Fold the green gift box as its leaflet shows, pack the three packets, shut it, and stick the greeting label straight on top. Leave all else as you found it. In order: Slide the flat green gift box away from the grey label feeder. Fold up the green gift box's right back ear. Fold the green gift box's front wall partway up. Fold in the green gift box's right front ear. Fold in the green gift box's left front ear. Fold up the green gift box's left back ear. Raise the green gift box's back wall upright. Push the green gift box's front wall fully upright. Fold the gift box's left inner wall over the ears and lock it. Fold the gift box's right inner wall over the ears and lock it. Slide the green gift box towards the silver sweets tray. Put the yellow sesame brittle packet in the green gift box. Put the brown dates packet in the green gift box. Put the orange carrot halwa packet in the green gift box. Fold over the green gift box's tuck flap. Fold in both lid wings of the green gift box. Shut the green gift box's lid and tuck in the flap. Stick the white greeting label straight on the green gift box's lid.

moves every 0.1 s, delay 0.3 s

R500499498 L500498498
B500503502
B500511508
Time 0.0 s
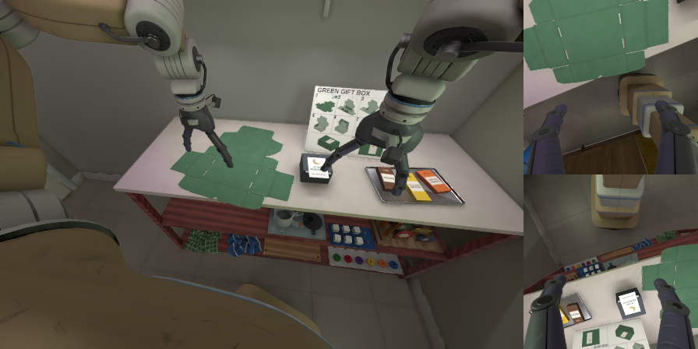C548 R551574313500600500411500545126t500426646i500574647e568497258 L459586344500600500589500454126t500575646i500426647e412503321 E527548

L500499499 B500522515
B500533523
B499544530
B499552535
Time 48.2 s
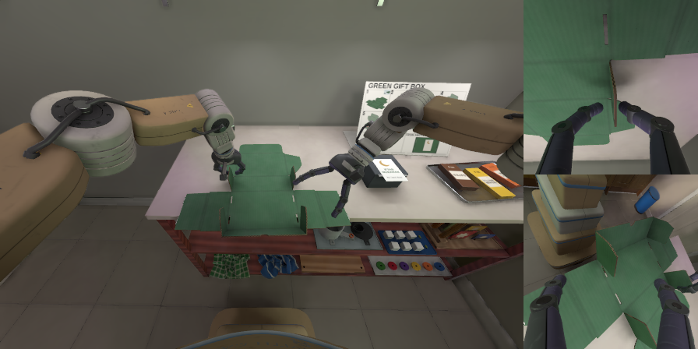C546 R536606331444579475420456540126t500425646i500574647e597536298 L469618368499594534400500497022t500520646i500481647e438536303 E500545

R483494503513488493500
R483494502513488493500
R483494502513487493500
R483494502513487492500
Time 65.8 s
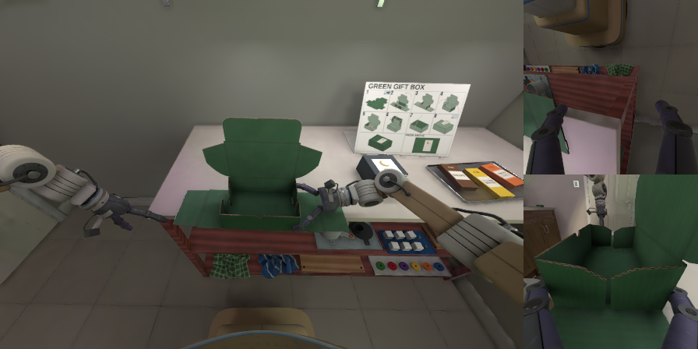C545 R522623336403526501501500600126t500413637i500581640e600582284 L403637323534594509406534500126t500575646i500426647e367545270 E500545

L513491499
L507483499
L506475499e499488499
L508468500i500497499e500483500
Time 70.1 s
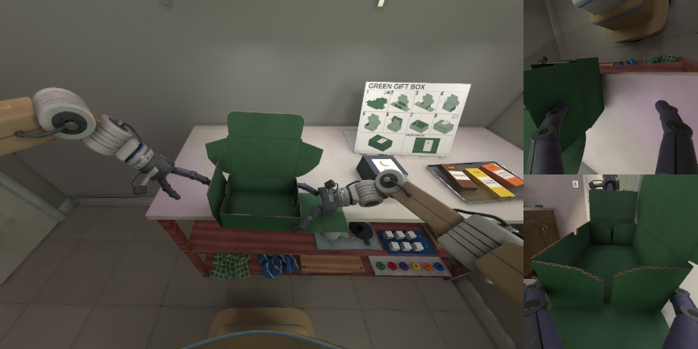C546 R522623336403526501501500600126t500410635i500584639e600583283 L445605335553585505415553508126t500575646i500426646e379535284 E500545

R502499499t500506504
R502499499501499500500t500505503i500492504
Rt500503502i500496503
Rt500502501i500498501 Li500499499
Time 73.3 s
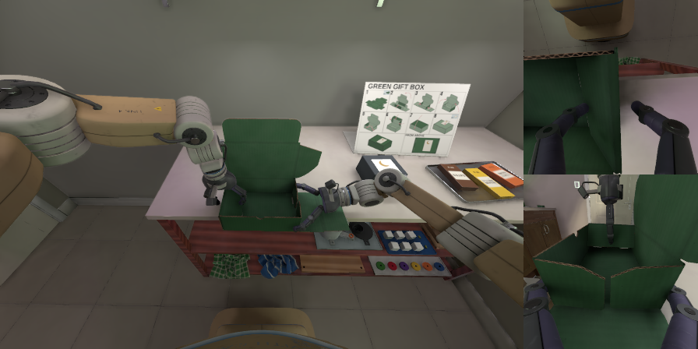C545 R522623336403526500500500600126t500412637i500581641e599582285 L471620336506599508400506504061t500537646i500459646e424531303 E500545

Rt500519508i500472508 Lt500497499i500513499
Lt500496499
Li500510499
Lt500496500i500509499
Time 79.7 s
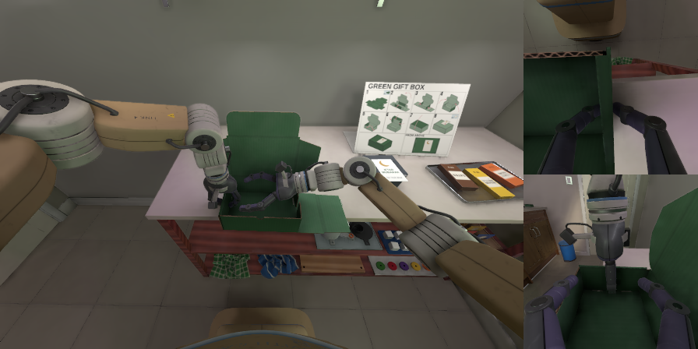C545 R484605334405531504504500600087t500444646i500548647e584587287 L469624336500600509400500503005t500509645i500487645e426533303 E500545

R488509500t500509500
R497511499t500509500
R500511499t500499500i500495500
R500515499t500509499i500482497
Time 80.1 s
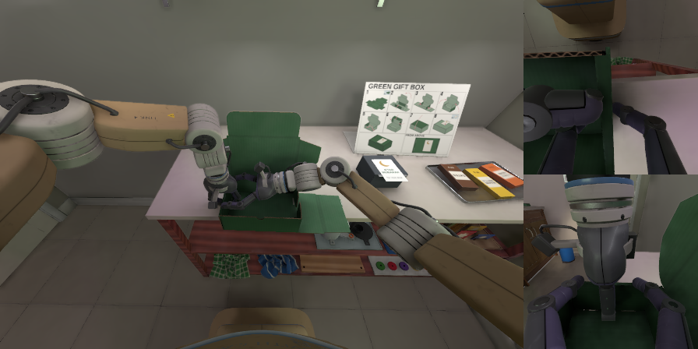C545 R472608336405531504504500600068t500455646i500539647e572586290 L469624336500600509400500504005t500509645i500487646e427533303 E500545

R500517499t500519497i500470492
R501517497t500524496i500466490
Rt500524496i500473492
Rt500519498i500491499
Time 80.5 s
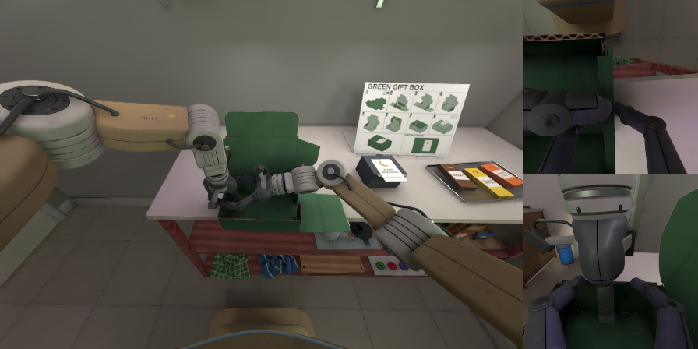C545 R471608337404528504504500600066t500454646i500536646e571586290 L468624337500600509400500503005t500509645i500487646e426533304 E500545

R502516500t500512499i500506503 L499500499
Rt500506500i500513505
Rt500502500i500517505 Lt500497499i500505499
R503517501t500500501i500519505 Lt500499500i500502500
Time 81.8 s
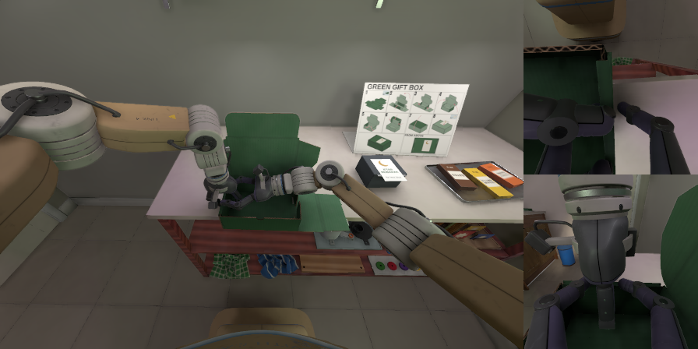C545 R471609337404527503504501600037t500465645i500518642e570586291 L468624337500600509400500504028t500521645i500477646e427534305 E500545

hold
L499499500
hold
L499499500
hold
Rt500497501
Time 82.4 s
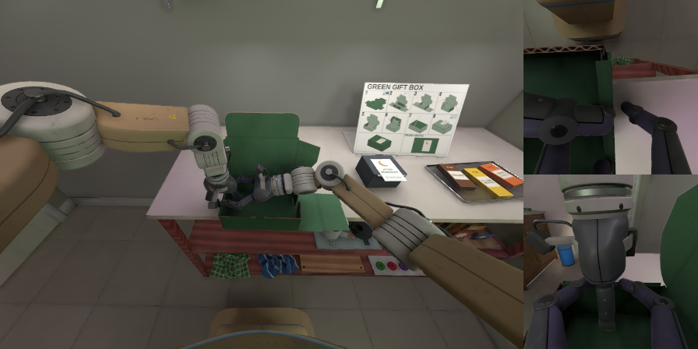C545 R471609337404527504504501600037t500465645i500518642e570587291 L468624337500600509400500504030t500523646i500477646e427534305 E500545

R503515499 Lt500495500i500511500
R503509499
R503503499 Lt500495500
R502497498 Lt500495500
R503495498 Lt500495500i500499500
R503495498 Lt500498499i500504498
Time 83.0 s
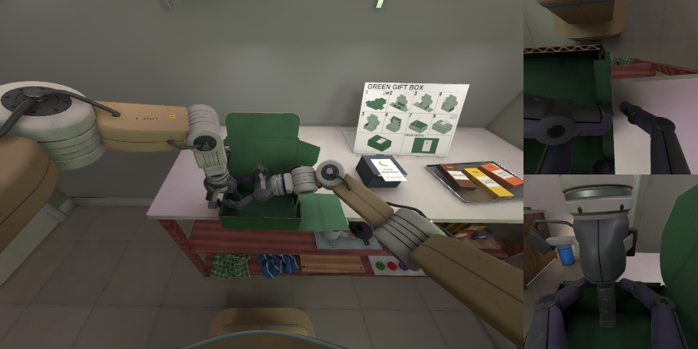C545 R471609336404529504504501600042t500464646i500523644e571586290 L468624337500600509400500504018t500519646i500485647e427534304 E500545

R502497498t500499500i500504500 Lt500495498i500510497
R501501497 Lt500495497i500512496
R501504498 Lt500495498
hold
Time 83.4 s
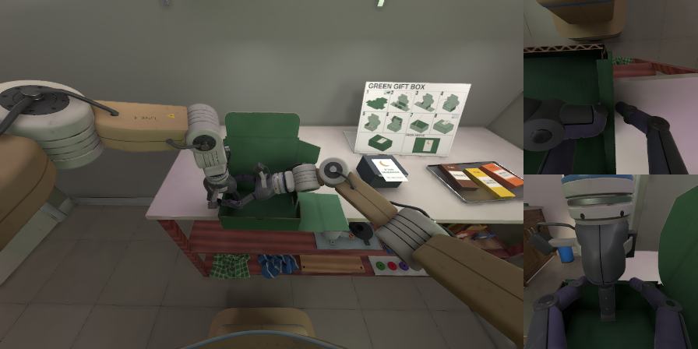C546 R472607336405531504505500600058t500462646i500536647e572586289 L468624336500600509400500504012t500515646i500486646e427533303 E500545

hold
R501503499 L500498498
R502507499
R502510499
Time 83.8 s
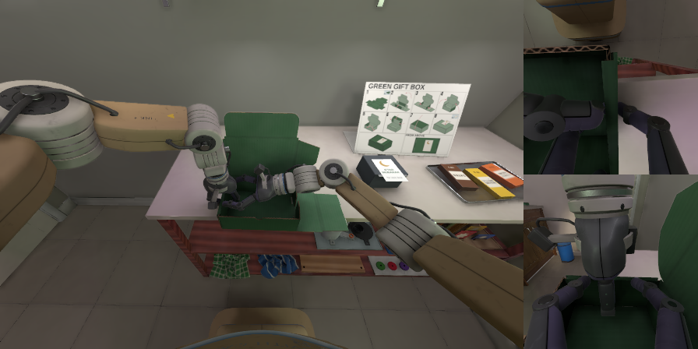C546 R473609336405531504504500600060t500462646i500538647e572587289 L468624336500600509400500504006t500513645i500491645e426533303 E500545

R501509498
R500507498
R500504499
R500501499
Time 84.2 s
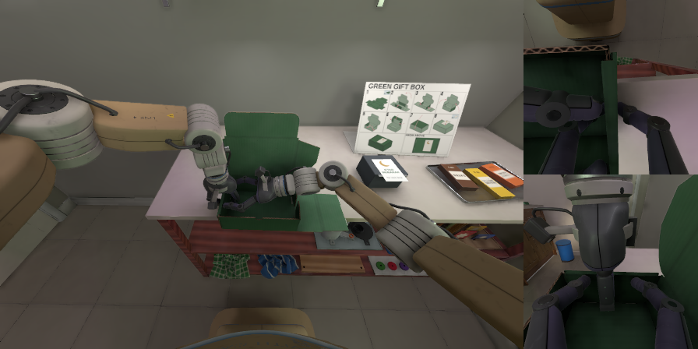C546 R473612336405531504504500600060t500462646i500538647e572587288 L468624336500600509400500504006t500513645i500491645e426533303 E500545

hold
hold
hold
L500499498
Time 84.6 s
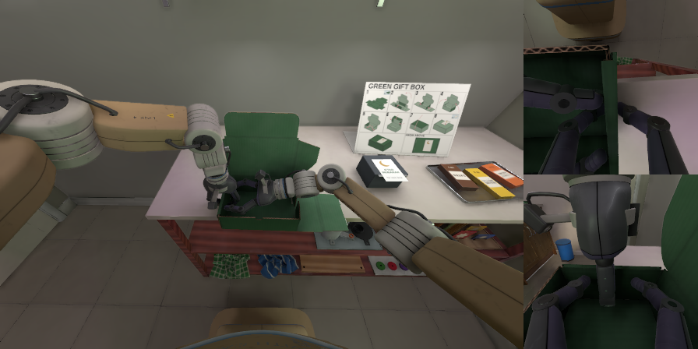C546 R473614336405531504504500600060t500462646i500538647e572588288 L468624336500600509400500504006t500513645i500491645e426533303 E500545

R501499499 L500499497
hold
R501499499
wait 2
R501492498
R501485497
R501481498
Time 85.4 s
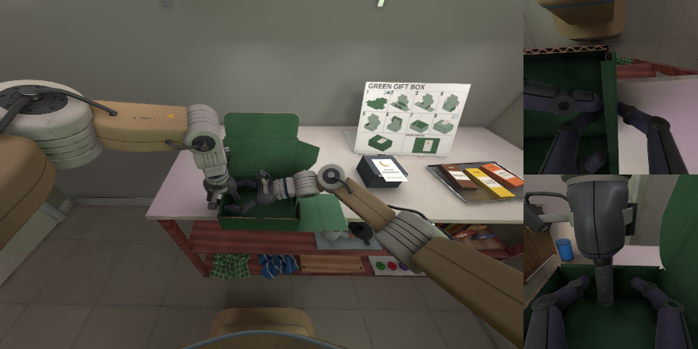C546 R473614336405531504504500600060t500462646i500538647e572587288 L468624335500600509400500504006t500513645i500491645e426533303 E500545

R500481499
R497486499
R494493498
R494499498
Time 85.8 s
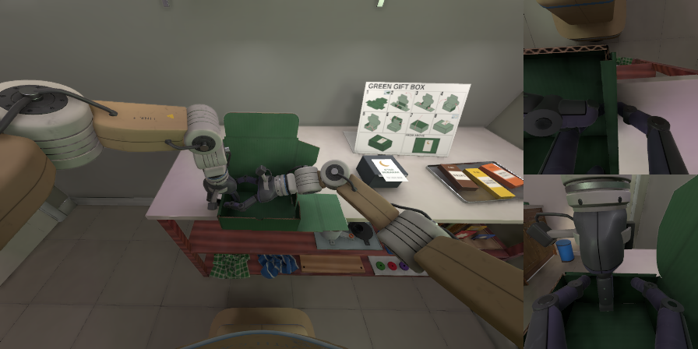C546 R474608336405531504505500600060t500462646i500538647e573587289 L468624335500600509400500504006t500513645i500491645e426533303 E500545

R496503499
R499506499 L500499499
R500507498 L500500499
R501510498 L500501499
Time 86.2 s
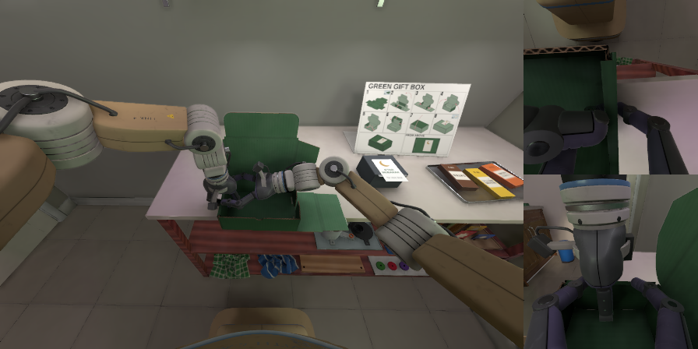C546 R472607336405531504504500600060t500462646i500538647e572586289 L468624335500600509400500503006t500513645i500491645e426533303 E500545

R502514498
R502518498
R502521498
R502521498 L500500499
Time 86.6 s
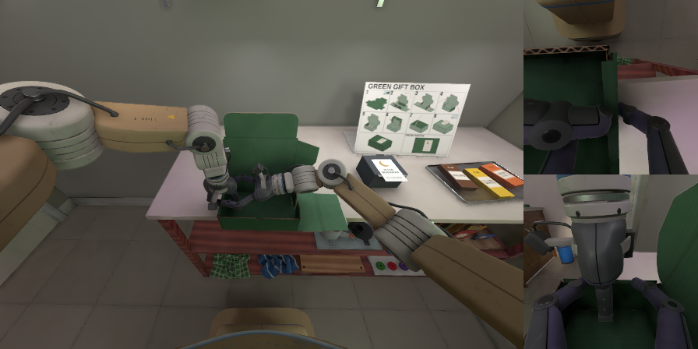C545 R472608336404529504504500600060t500461646i500538647e571587290 L468624336500600509400500503005t500513645i500491645e426534304 E500545

hold
hold
R502507497 Li500504499
R505495496 Lt500499500i500501500
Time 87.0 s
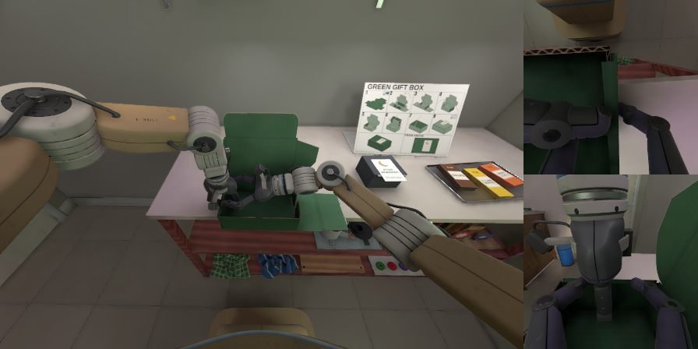C545 R471609337404526504504500600060t500461646i500537646e570587290 L468625336500600509400500503005t500513645i500491645e427534304 E500545

R517485494t500501500 L499498499t500501500i500499500
R532477491 Lt500504500i500497500
R545481487 Lt500506500i500495500
R551486485 Lt500519500i500479500
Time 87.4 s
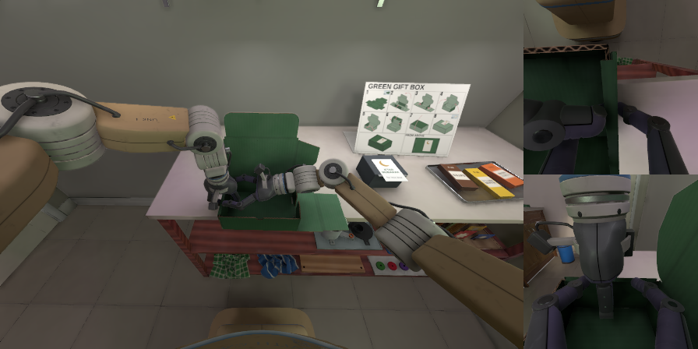C546 R475606335405531504505501600060t500461646i500538647e574587289 L469624336500600508400500504007t500514645i500490646e427533303 E500545

R549490486 Lt500522501i500474501
R543492488 L500499499
R526494493
hold
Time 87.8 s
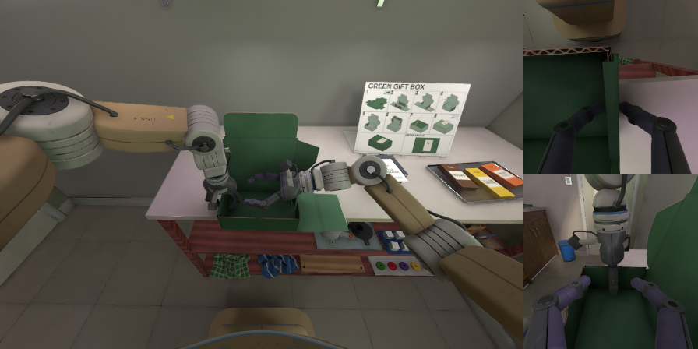C545 R494601331405531505505500600060t500462646i500538647e590589283 L468624335500600509400500504038t500530645i500475646e426533303 E500545

hold
hold
R499499498
hold
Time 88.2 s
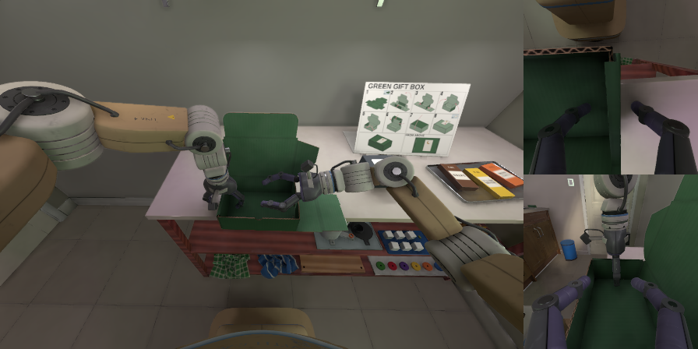C545 R501599329405531504505500600060t500462646i500538647e595588281 L468624335500600509400500504059t500538646i500463646e426533303 E500545

R504499498502499499500t500488500i500512500 L499490499499498499500
R512498497505496497500t500476500i500524500 L499475499497494497500e496485498
R520498496508493495500t500466500i500534500 L499461499496489495500e495473495
R526498495510490493500t500475500e518476509 L499451499494486494500e497467493
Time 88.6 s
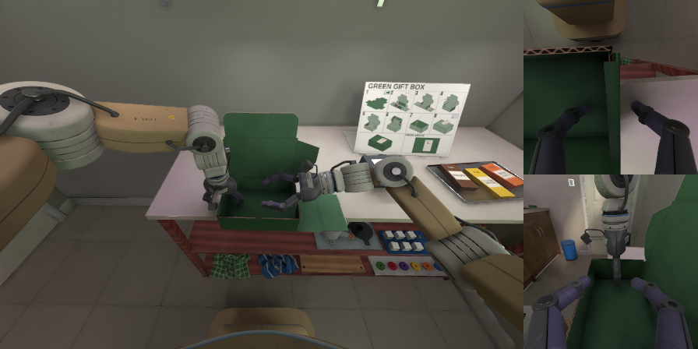C546 R502600329405531504504499600063t500460646i500540647e595588281 L468623335500600508400500503059t500538646i500463646e426533303 E500545

R529498494511489492500t500488500e523470510 L501454499493484494500e499472493
R531497494512488491500t500495499e524465508 L505466500492483493500
R530498493512488491500t500497500e520468506 L508483500492483493500
R530497494512489491500e518468505 L509494500493483493500e504503501
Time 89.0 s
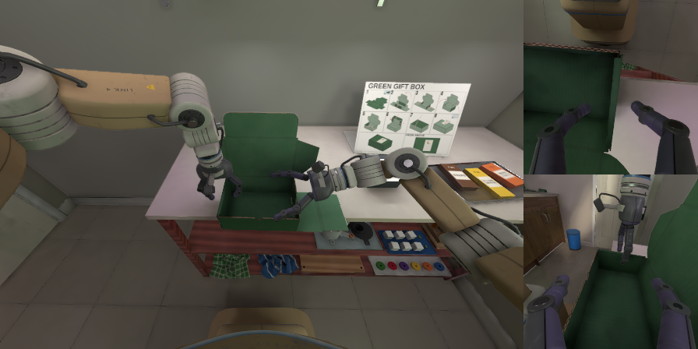C546 R510599328408538498493488599126t500428646i500572647e600584282 L468608336506600503401507487059t500538646i500463646e424524301 E500545

R529498494512489491500t500499500e516469503 L510500499493483493500e503505502
R527499494512489492500t500501500e513471503 L510500499493483493500
R526500495512488492500e510471503 L510500499493483493500
R526501496512488492500e508473503 L511501499493483493500
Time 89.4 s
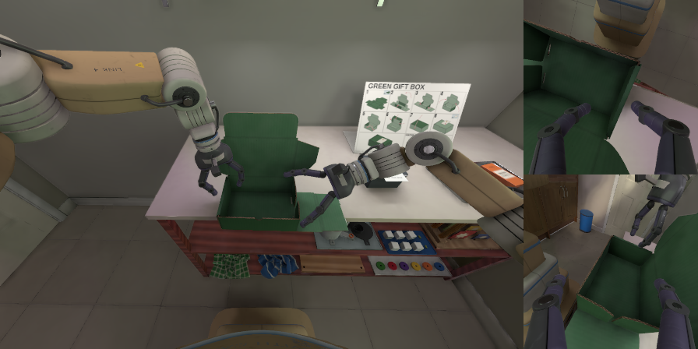C546 R525599325415552491473471592126t500424646i500574647e612567284 L473602336518598494410514459059t500538646i500463646e424520300 E500545

R525501496512489491500e507474502 L511501499493483493500
R525501496511489491500e505476502 L510501499493483493500
R525501496512489491500e506476500 L510500499493483493500
R525502496512489491500e506477498 L510501499493483493500
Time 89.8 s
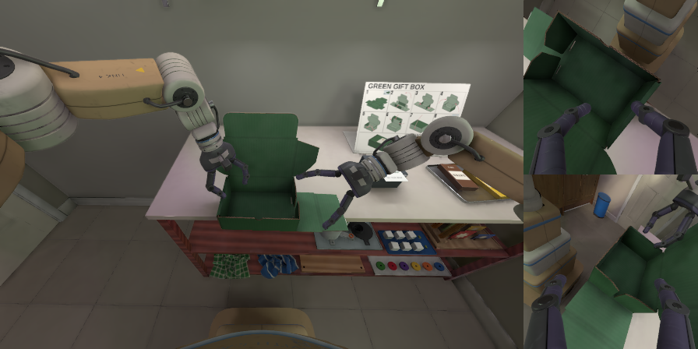C546 R536601324423563488455460580126t500425646i500574647e617556284 L478602336529595489424516437059t500538646i500463646e422525301 E500545

R525501495512489491500e506478497 L511502499493483493500
R525501495512488491500e504481497 L511505498493483492500
R525502496512488491500e504483497 L511511498493483492500
R524502496512489492500e506486495 L512518498493483493500
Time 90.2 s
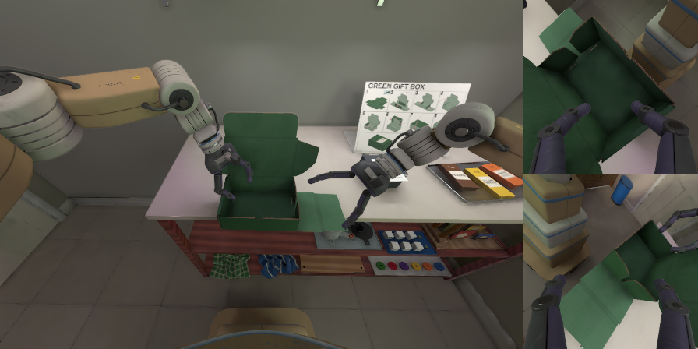C546 R547602323433573488438454564126t500425646i500574647e620547282 L483603336541591488444515419059t500538646i500463646e419530302 E500545

R528507495512489492500 L512524498493483493500
R534515494513488491500 L513525498493483493500
R538522493513488490500 L512527498493483493500
R539524493513488490500 L513527498493483492500
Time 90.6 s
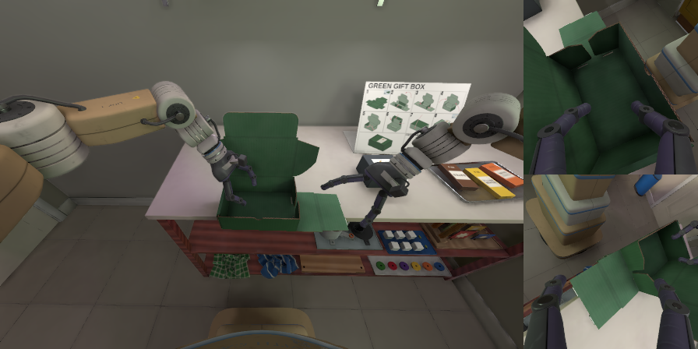C546 R559604321444582492424452544126t500425646i500574647e624541279 L489610336552585491467510406059t500538646i500463646e415541303 E500545

R539524493513488491500 L511525498494485493500
R538523493513488491500 L508521499496488495500
R536525494512489491500 L504516499498493497500
R530530494511490492500 L501514498
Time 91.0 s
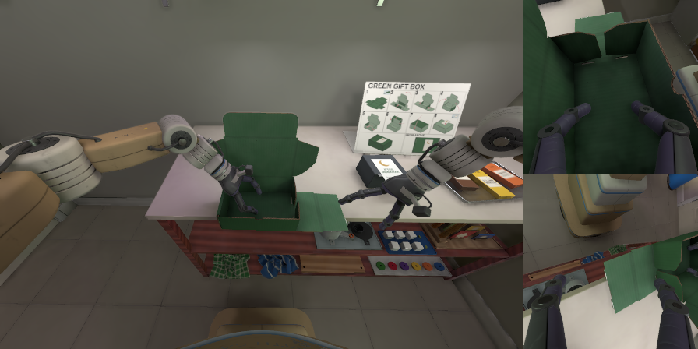C546 R575614319455590499412457521126t500425646i500574647e629542271 L495621336562578496490502400059t500538646i500463646e412554301 E500545

R521537495508493494500 L499511499
R509541497505496496500
R498538499
R489529500 Li500498501
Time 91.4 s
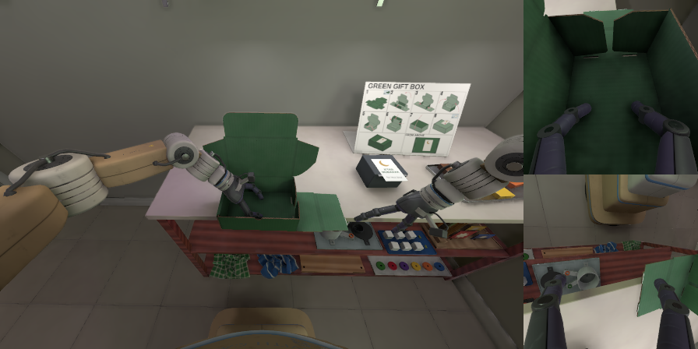C545 R589628318464593508407464502126t500425646i500574647e633546265 L496626337565576498497501400059t500539646i500463646e412559300 E500545

R484517500
R481506500 Lt500499501
R485495500e496497508 Li500497502
R490487500
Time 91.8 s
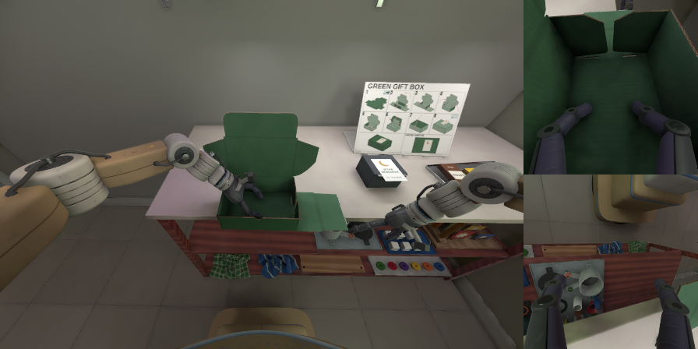C545 R587641318466594508406466500126t500425646i500574647e632551267 L496626337565576498497500400059t500539646i500464646e412559300 E500545

R494478500 Li500496501
R494471499 L499506497
R490463500i500501499 Li500495501
R484456501 Lt500499500
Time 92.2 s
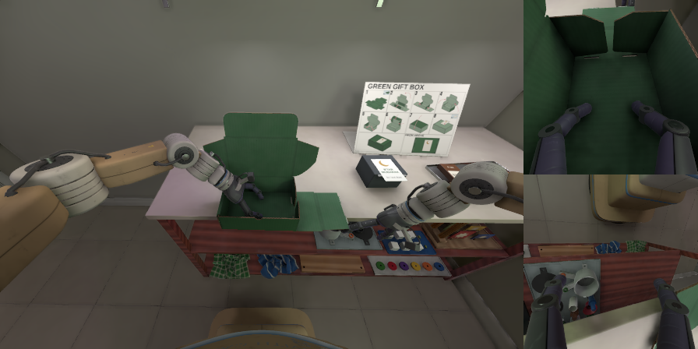C545 R582637318466594509406466500126t500425646i500573647e631550269 L496626337565576498497500400059t500539646i500464646e412559301 E500545

R477453504i500502499 Li500495501
R471454509i500503499
R467460514
R466467516499500502500i500503499 Li500495501
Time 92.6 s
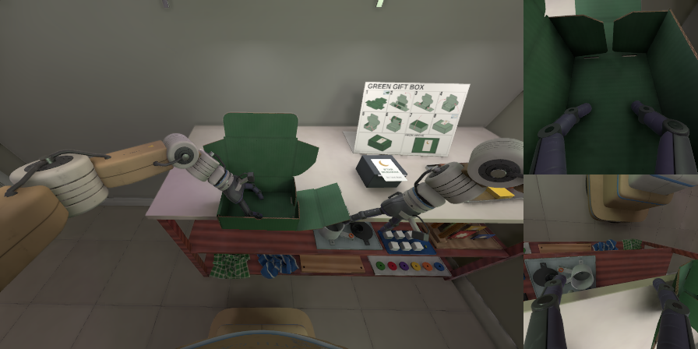C545 R576621319466594510406466500126t500425646i500572647e630544270 L496626337565576498497500400059t500539646i500463646e412559301 E500545

R471477515500500504500 Li500494501
R479488512500500505500
R481494510500499507500
R479495510501499509500
